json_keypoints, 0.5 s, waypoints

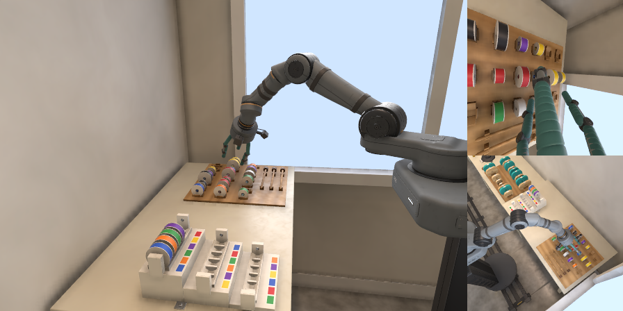R 686 -430 110, 32 -49 -81, 71 -44 55, 82. Base. Camera 433 858 556, 19 -93 -32, -98 -19 -3
{"arm": {"points": [646.7, -370.6, 206.7, 649.5, -407.2, 81.6, 721.5, -452.2, 137.8]}, "base": [0.0, 0.0, 0.000]}

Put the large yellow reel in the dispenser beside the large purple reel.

{"arm": {"points": [643.3, -430.9, 194.6, 648.0, -468.4, 69.8, 719.2, -512.9, 127.3]}, "base": [0.0, -0.5, 0.000]}
